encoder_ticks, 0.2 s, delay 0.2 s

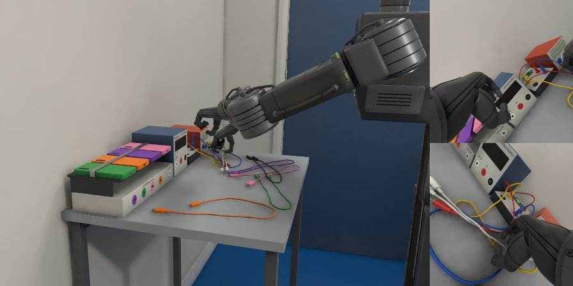R joints 49 61 -73 72 92 -28 -22, 566 -395 838, 3 2 -100, 93 37 4, 10, tips 15 24 91, 15 55 92, 6 37 62, -8 34 55, -18 33 50. L joints 62 -1 -84 80 2 -65 75, 571 -173 968, 40 -14 -91, -86 29 -42, 6, tips 14 -26 90, 15 -52 91, 5 -36 62, -8 -34 56, -18 -33 50. Torso joints 783. Base. Camera 176 1079 1255, 26 -93 -24, -96 -27 1
2609,2739,1219,2863,3100,1728,1797,10,15,24,91,15,55,92,6,37,62,-8,34,55,-18,33,50,2748,2034,1087,2956,2075,1313,2901,6,14,-26,90,15,-52,91,5,-36,62,-8,-34,56,-18,-33,50,783,0,0,2048

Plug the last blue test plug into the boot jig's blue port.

2601,2730,1218,2852,3096,1737,1799,9,15,25,91,15,54,92,6,37,62,-8,34,55,-18,33,49,2748,2034,1087,2956,2075,1312,2901,6,14,-26,90,15,-52,91,5,-36,63,-8,-35,56,-17,-33,51,783,0,0,2048
